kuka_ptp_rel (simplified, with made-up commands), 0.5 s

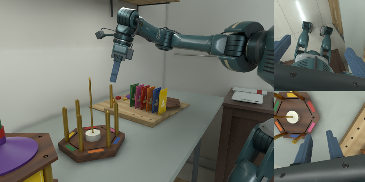R joints 99 70 -84 101 -97 95 56, 479 -403 207, 23 -11 -97, -45 -89 -1, 29. L joints 153 11 -112 77 -29 101 -121, 351 26 451, 0 0 -100, 0 -100 0, 110. Torso joints 379. Base. Camera 750 254 345, -47 -84 -26, -87 49 1

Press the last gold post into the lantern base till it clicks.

R: PTP_REL {A1 -3.87, A2 11.51, A3 0.43, A4 -3.92, A5 -2.59, A6 -3.65, A7 -5.85}
